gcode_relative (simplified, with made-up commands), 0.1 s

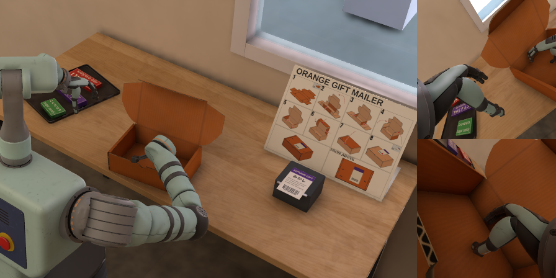R 588 14 21, 20 13 -97, 82 53 24, 54, tips 12 6 102, 17 71 105, 3 73 105. L 504 232 186, 6 -17 -98, -100 4 -7, 71, tips 12 3 105, 18 -81 105, 3 -81 106. Base. Camera -563 -821 1323, 66 38 -65, 54 -84 6

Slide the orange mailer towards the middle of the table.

T1 G91 G1 X0.0 Y0.0 Z0.0 A0.0 B0.0 C0.0 S59.6
T2 G91 G1 X0.0 Y0.0 Z0.0 A0.0 B0.0 C0.0 S70.3
M100 (base) 2.3 0.0 0.0
